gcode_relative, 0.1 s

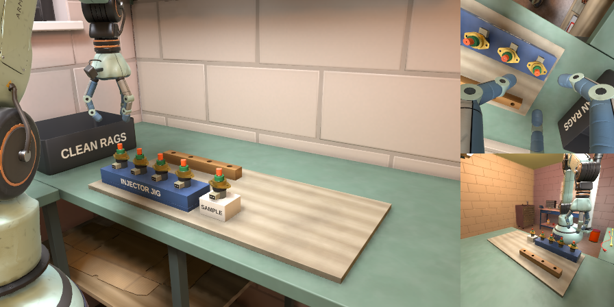R 284 341 192, 0 0 -100, -22 97 0, 66, tips 0 -41 147, 35 20 147, -36 20 147. Base. Camera -40 -561 398, 57 76 -33, 79 -61 -2

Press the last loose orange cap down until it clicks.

G91 G1 X-2.1 Y0.1 Z14.7 A0.0 B0.4 C-3.9 S66.5
